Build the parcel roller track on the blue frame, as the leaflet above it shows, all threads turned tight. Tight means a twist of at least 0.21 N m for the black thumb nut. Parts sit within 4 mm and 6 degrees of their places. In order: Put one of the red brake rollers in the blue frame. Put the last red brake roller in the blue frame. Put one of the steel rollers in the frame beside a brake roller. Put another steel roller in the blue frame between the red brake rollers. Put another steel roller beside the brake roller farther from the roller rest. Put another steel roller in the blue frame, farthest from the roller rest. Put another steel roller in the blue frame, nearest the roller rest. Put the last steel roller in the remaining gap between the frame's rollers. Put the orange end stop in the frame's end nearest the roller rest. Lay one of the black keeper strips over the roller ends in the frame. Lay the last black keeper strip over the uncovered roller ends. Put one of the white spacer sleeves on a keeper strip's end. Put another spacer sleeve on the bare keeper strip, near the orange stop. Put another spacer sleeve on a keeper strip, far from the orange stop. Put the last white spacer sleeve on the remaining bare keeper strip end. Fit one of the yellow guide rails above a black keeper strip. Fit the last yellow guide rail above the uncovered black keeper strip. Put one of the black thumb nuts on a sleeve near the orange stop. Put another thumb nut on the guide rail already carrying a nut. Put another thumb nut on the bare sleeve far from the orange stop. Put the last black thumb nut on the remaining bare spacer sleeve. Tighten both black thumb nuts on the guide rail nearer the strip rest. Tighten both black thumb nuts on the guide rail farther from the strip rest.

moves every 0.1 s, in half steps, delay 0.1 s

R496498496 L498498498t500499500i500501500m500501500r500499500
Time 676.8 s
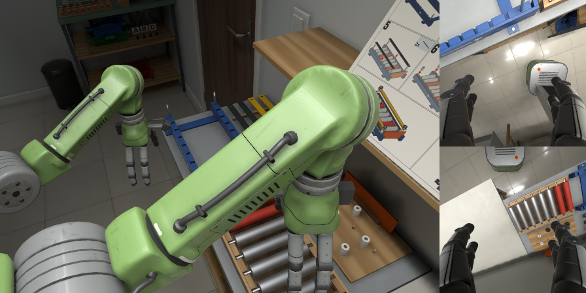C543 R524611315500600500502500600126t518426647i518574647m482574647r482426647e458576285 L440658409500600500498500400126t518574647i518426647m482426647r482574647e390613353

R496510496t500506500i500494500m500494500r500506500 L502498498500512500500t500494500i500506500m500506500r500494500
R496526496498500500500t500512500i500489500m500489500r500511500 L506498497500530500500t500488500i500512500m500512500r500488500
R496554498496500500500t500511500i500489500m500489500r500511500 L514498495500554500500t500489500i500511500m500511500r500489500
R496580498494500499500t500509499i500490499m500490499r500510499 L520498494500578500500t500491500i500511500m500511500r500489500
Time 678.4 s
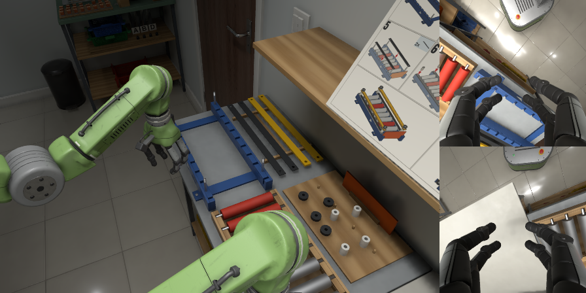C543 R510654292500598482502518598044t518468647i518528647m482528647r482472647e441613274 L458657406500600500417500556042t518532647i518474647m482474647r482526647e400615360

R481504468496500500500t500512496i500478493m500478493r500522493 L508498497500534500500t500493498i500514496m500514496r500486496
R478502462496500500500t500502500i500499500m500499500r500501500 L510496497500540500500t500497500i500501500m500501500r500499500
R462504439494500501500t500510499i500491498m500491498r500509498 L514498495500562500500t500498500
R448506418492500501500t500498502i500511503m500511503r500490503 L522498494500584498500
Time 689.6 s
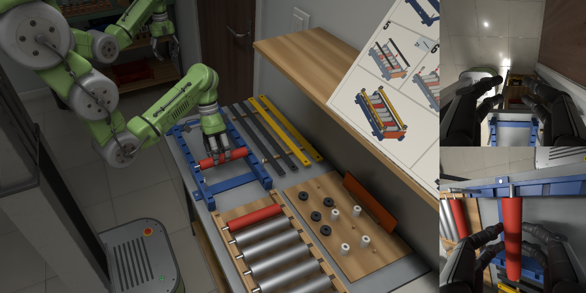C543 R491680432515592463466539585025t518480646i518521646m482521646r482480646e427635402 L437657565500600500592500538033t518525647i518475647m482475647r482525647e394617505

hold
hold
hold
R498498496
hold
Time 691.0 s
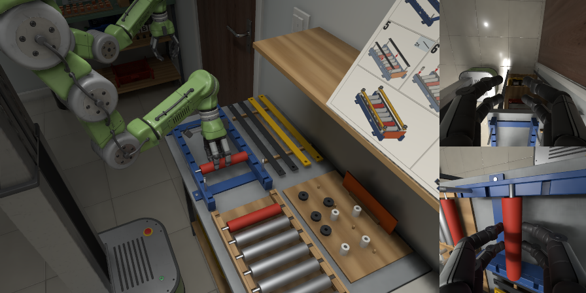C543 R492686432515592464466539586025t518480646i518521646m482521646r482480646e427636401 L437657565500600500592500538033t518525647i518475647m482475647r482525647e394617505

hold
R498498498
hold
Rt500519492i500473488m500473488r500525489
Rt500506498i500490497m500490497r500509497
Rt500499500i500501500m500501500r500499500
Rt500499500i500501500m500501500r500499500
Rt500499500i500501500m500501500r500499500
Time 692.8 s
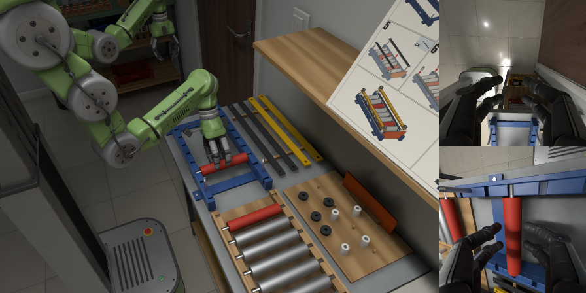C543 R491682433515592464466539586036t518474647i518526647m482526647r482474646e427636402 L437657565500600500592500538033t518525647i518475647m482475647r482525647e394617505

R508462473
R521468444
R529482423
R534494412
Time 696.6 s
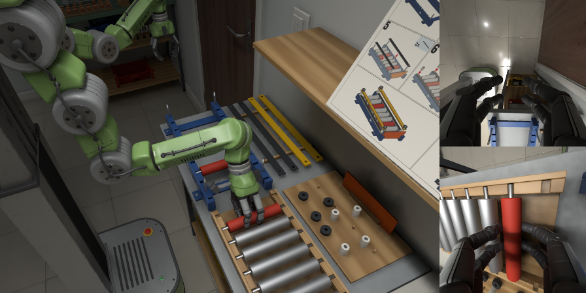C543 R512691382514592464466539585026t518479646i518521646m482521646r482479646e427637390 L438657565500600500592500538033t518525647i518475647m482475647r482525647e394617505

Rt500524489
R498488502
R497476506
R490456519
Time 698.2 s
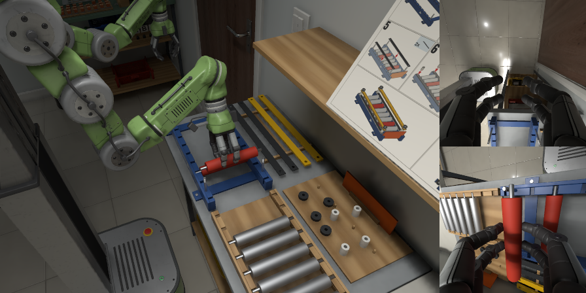C543 R495667422515592463466540585025t518480646i518521646m482521646r482480646e428632399 L438656565500600500592500538033t518525647i518475647m482475647r482525647e394615505

R461512596
R461512594 Le502504502
R461510594502500502500
R460514592
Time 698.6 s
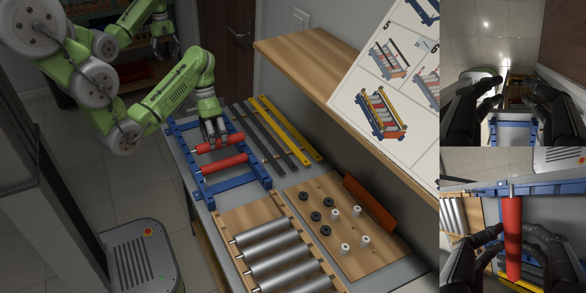C543 R487670443515592463466540585025t518480646i518521646m482521646r482480646e429629408 L437657565500600500592500538033t518525647i518475647m482475647r482525647e394617505

R461512594e507500550
R460512592e511494557
R462516590e507506558
R465522582e505502556 Le500492500
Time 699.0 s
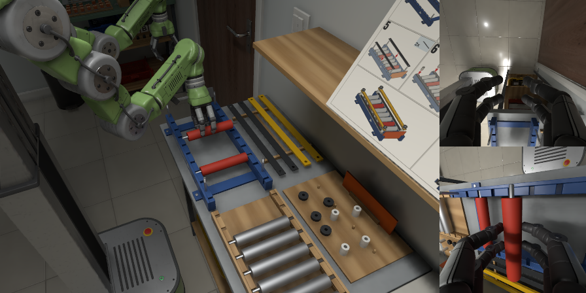C543 R479674464515592463466540585025t518480646i518521646m482521646r482480646e431627420 L437657565500600500593500538033t518525647i518475647m482475647r482525647e394619506

R472526563e502494544
R482522540e501488528
R490518519e499492514
R497508506e500496504
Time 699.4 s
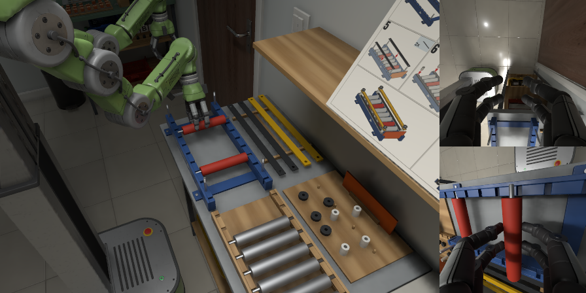C543 R474680474514592463466540585025t518480646i518521646m482521646r482480646e432626428 L437657565500600500592500538033t518525647i518475647m482475647r482525647e394617505

Re500498500
Re500500500
Re500500500
Re500500500
Re500498500
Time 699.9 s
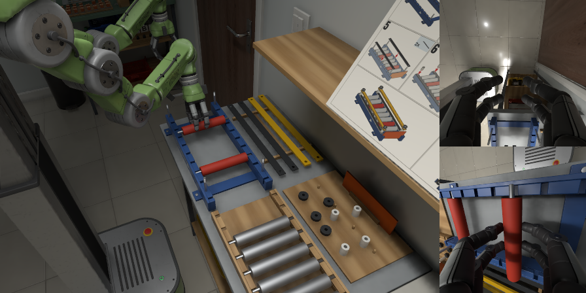C543 R474680475514592464466539585025t518480646i518521646m482521646r482480646e432626428 L437657565500600500592500538033t518525647i518475647m482475647r482525647e394617505

hold
hold
R500504496e502512502
R500510496
R500518496
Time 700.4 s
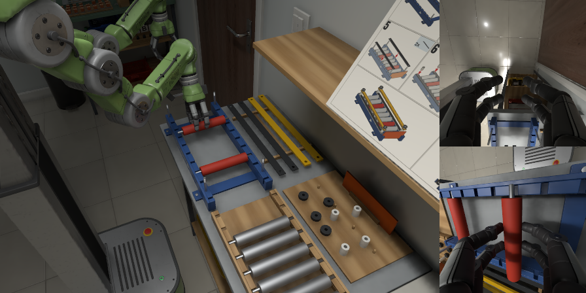C543 R474681475515592464466539585025t518480646i518521646m482521646r482480646e432628427 L437657565500600500592500538033t518525647i518475647m482475647r482525647e394618505

R500522498
R498522496
R498514498
R500506498
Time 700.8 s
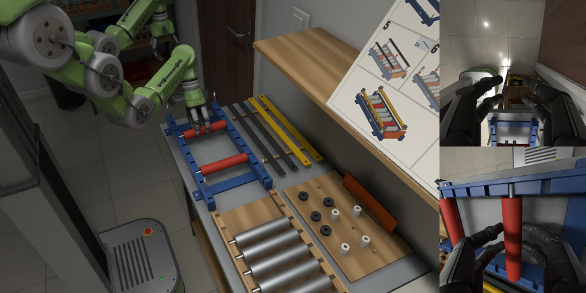C543 R474686474514592463466539585025t518480646i518521646m482521646r482480646e432628428 L437657565500600500592500538033t518525647i518475647m482475647r482525647e394618505

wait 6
Rt500523490i500466482m500465482
hold
hold
Re500500500
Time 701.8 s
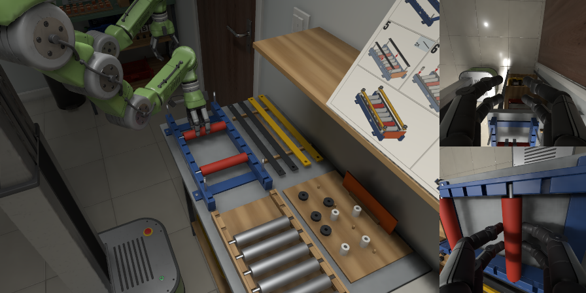C543 R474687474514592464466539585025t518480646i518521646m482521646r482480646e432628427 L437657565500600500592500538033t518525647i518475647m482475647r482525647e394618505

Re500500500
Re500500500
Re500498502
Re502450504
Re503440506
Re503428506
Rt500512496i500482493m500481493r500518493e505420508
Rt500499500i500499500m500499500r500501500e505416508
Ri500501500m500501500r500499500e505416508
Rt500499500i500501500m500501500r500499500e505416508
R498500496t500499500i500501500m500501500r500499500e505416508
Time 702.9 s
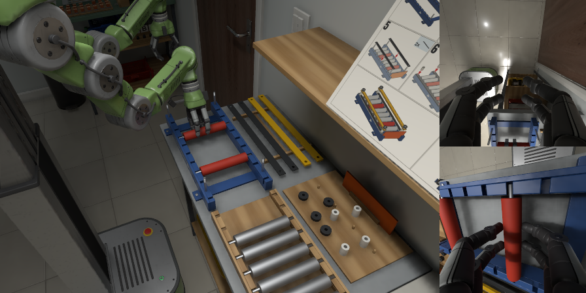C543 R474687475515592464466539585030t518477646i518523647m482523647r482477646e432628427 L437657565500600500592500538033t518525647i518475647m482475647r482525647e394618505

Rt500498500i500502500m500502500r500498500e505416508
Re505416508
Re505416508
R498494498t500499500i500501500m500501500r500499500e505412510
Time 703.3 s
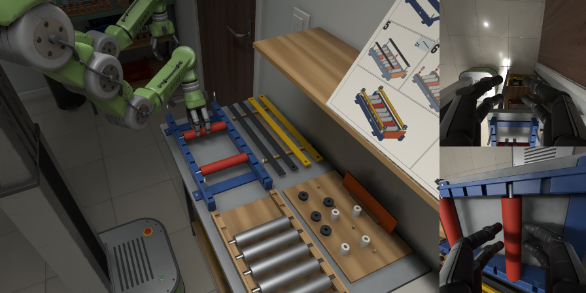C543 R475687475515592464466539585034t518475646i518525647m482525647r482475646e432628427 L437657565500600500592500538033t518525647i518475647m482475647r482525647e394618505

R494482505i500501500r500499500e501496506
R494466505t500499500m500501500r500499500e501496508
R498456500e503496506
R506458477r500499500e503504490
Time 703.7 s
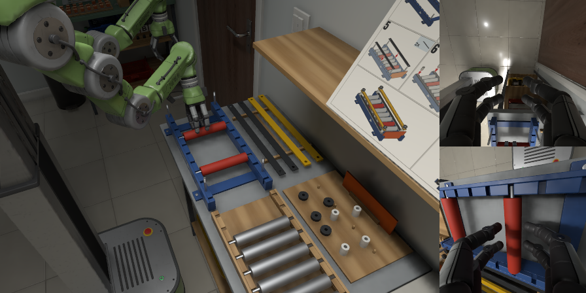C543 R474681475515592464466539585035t518474646i518526647m482526647r482475646e432628428 L437657565500600500592500538033t518525647i518475647m482475647r482525647e394618505

R519464446
R531476419
R537488404e490538433
R539498396
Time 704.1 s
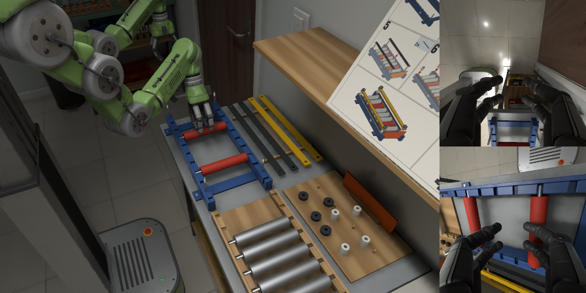C543 R480675460515593465466538586036t518474646i518526647m482526647r482474647e431631417 L438657565500600500592500538033t518525647i518475647m482475647r482525647e394617505

R538502394e488540439 Le502506504
R541500396e489540445
R539504396e492534453
R541500398e492520459
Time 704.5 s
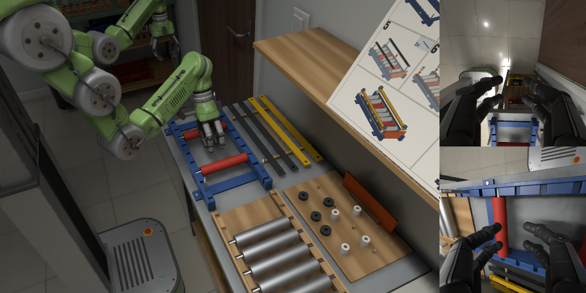C543 R489676438515592465465538586036t518474646i518526647m482526647r482474647e429636405 L437657565500600500592500538033t518525647i518475647m482475647r482525647e394618506

R541500396e490512461
R541500396e491508465
R539502398e491506469
R539502398e493504472
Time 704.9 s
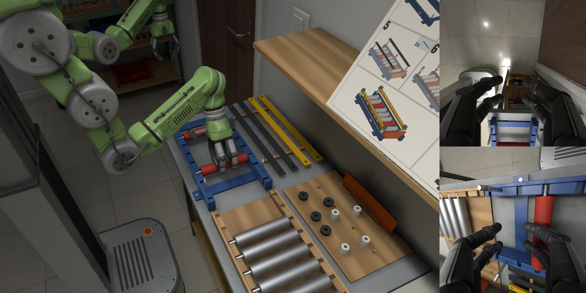C543 R498676415514592464465538586036t518474646i518526647m482526647r482474647e427639397 L437657565500600500592500538033t518525647i518475647m482475647r482525647e394618506

R541502396e498502476
R539504398e500502480
R539506400e504500484
R539512402e508500483
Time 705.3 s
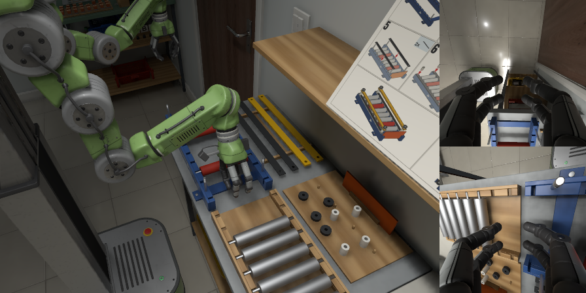C543 R507677393514592464465538586036t518474646i518526647m482526647r482474647e427639392 L437657565500600500592500538033t518525647i518475647m482475647r482525647e394618506

R537520404e511500485
R533522419e511498487
R523520440e509498489
R513512465e505498493
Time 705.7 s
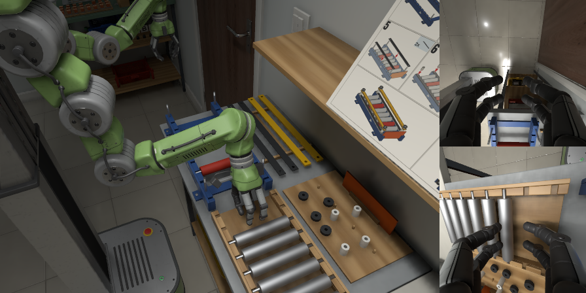C543 R514682376514592464465538586036t518474646i518526647m482526647r482474647e429639390 L438657565500600500592500538033t518525647i518475647m482475647r482525647e394618506

R507504485e504500498
Re492386499
Re490386499
Re490384499
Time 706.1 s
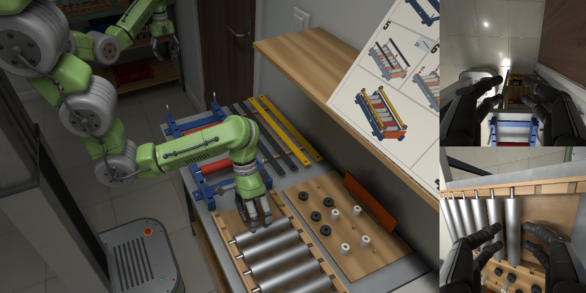C543 R515683374514592464466539585036t518474646i518526647m482526647r482474647e430639389 L437657565500600500592500538033t518525647i518475647m482475647r482525647e394618506

Re490384499
Re490384499
Re490384499
Re490384499
Re490384499
Re490384499
Re490384499
R498500500e490384499
Re498500500
Re490384499
Re490384499
Re490384499
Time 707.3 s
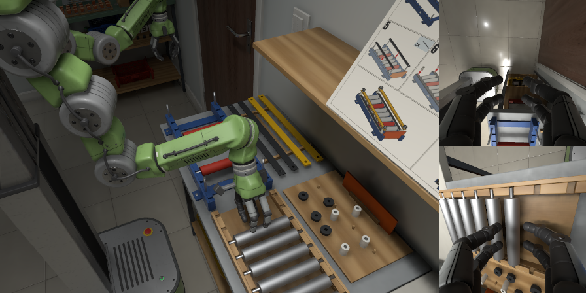C543 R515683374514592464466539585036t518474646i518526647m482526647r482474647e430639389 L437657565500600500592500538033t518525647i518475647m482475647r482525647e394618506

Re490384499
Re490384499
Re490384499
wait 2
R500506496
R501514494
R503522490
R503528488
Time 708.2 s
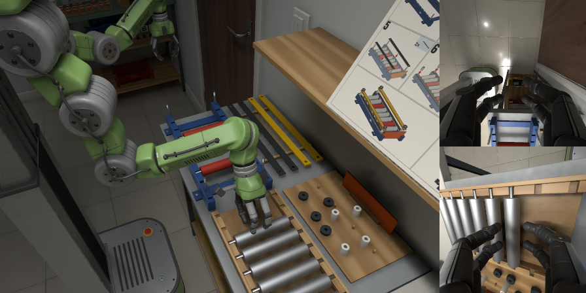C543 R515685373514592464466539585036t518474646i518526647m482526647r482474647e430639389 L437657565500600500592500538033t518525647i518475647m482475647r482525647e394618506

R503528488
R501520490
R500510496
R498502498
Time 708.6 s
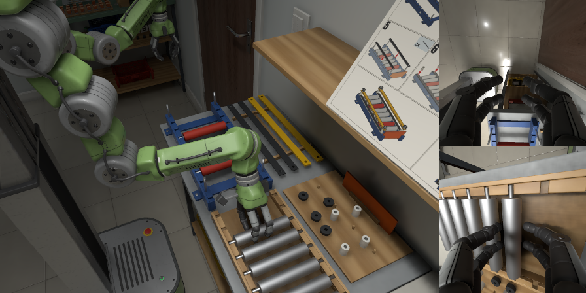C543 R516690371514592464466539585036t518474646i518526647m482526647r482474647e430639389 L438657565500600500592500538033t518525647i518475647m482475647r482525647e394618506

hold
hold
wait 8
Re500504500
Re500504500
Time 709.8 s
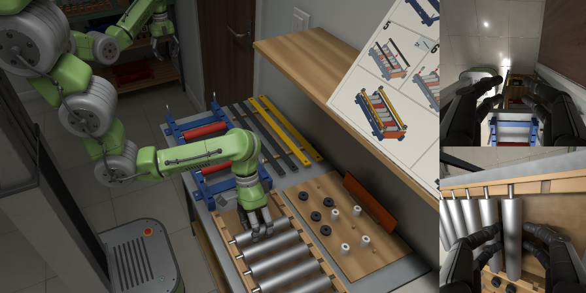C543 R516690371514592464466539585036t518474646i518526647m482526647r482474647e430639389 L437657565500600500592500538033t518525647i518475647m482475647r482525647e394618506

Re500502500
Re500500500
Re500500500
Re500500500
Re500500500
Re500412500
Re500400500
Re502386500
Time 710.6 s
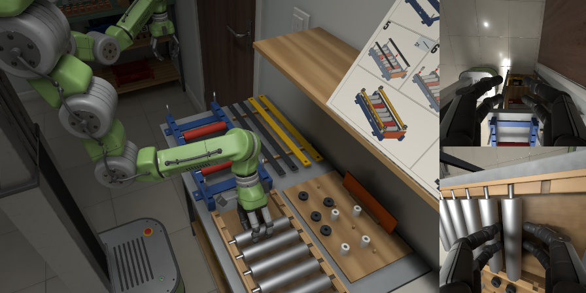C543 R516690371514592464466539585036t518474646i518526647m482526647r482474647e430639389 L437657565500600500592500538033t518525647i518475647m482475647r482525647e394619506

Rt500503500i500497500m500496500r500503500e500386500
Rt500508500i500495500m500495500r500509500e500388500
Rt500504500i500495500m500495500r500505500e500390500
Rt500499500i500495500m500498500r500505500e500390500
Rt500506498i500490497m500489497r500508497e500390500
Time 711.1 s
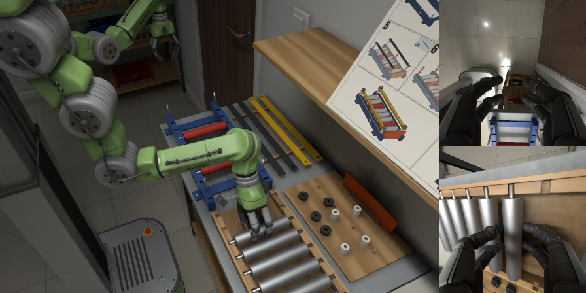C543 R516690371514592464466539585029t518478647i518523647m482523647r482478647e430639389 L437657565500600500592500538033t518525647i518475647m482475647r482525647e394619506

Rt500516494i500478491m500477491r500522491e500390500
Rt500525489i500467483m500466483r500534483e500390500
Rt500525489i500466483m500465482r500534482e500390500
Rr500534483e500390500
Rm500466483e500390500
R498496500e500390500
R498488502e498500500
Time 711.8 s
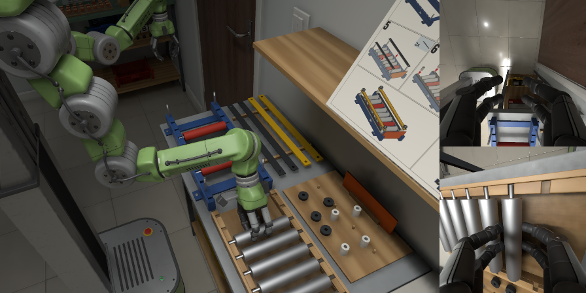C543 R516691371514592464466539585025t518480646i518521646m482521646r482480646e430639389 L438657565500600500592500538033t518525647i518475647m482475647r482525647e394619506

R495476509e498500500
R488460525e494500505
R480448544e495500507
R474442561e495500511
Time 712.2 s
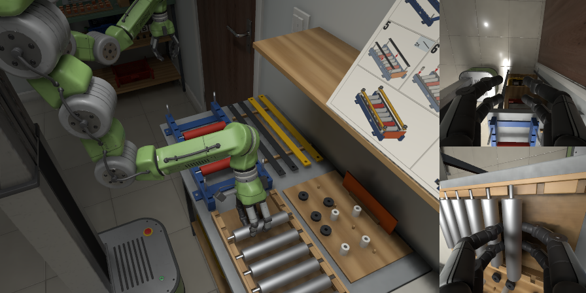C543 R514684375515592464466539585025t518480646i518521646m482521646r482480646e429639390 L438657565500600500592500538033t518525647i518475647m482475647r482525647e394618506

R468440571e497500514
R469438577e503500516
R467444577e508498517
R467456579e508496519
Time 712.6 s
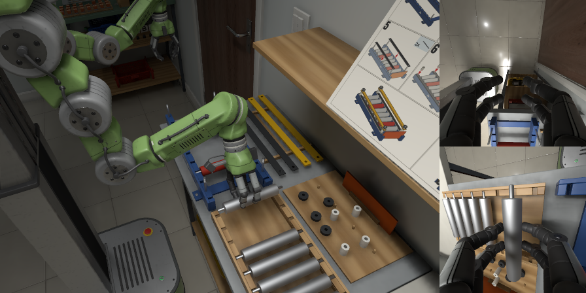C543 R508672391515592464466539585025t518480646i518521646m482521646r482480646e429639393 L437657565500600500592500538033t518525647i518475647m482475647r482525647e394618506

R466470584e504496520
R464484588
R462496592
R462508590
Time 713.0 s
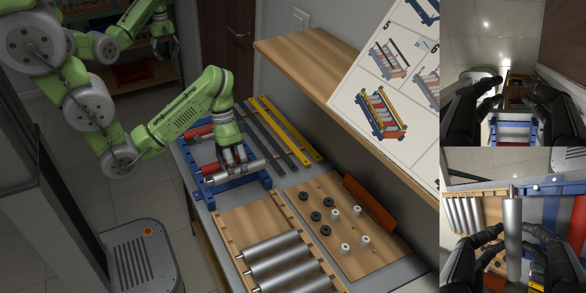C543 R500666410515592463466540585025t518480646i518521646m482521646r482480646e428635397 L438656565500600500592500538033t518525647i518475647m482475647r482525647e394617505

R462520588e492518517 Le502508502
R464528586e496530520
R466532584e500530524
R467536577e505524528
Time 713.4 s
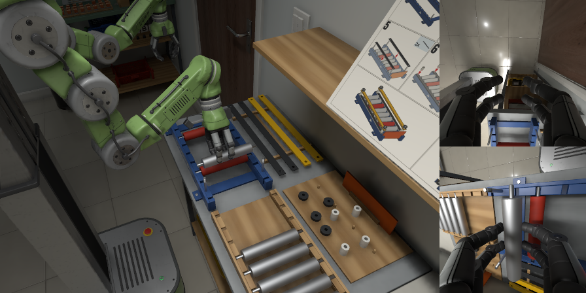C543 R493672429516592464466540585025t518480646i518521646m482521646r482480646e428635402 L437657565500600500592500538033t518525647i518475647m482475647r482525647e394618506

R472536565e509516531
R480530544e506508520
R488522525e501502510
R493510509e493402495
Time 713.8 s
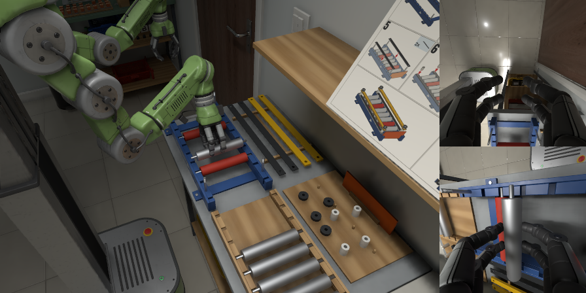C543 R487679442515592463466540585025t518480646i518521646m482521646r482480646e429637407 L437657565500600500593500538033t518525647i518475647m482475647r482525647e394619506

Re493366493
R498498498e493380491
Re493390491
Re493388493
